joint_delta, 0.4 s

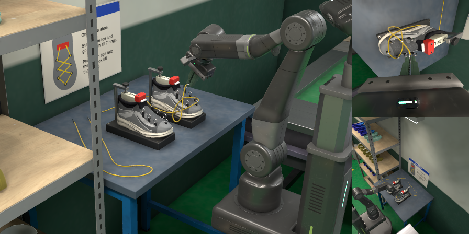R joints 3 -3 105 -12 52 -79, 425 -116 153, 44 -18 -88, 88 -11 46, 4. Torso joints 302. Base. Camera -530 1361 859, 51 -74 -44, -82 -58 3

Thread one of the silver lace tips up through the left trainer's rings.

R645531290644663417496 B500500500
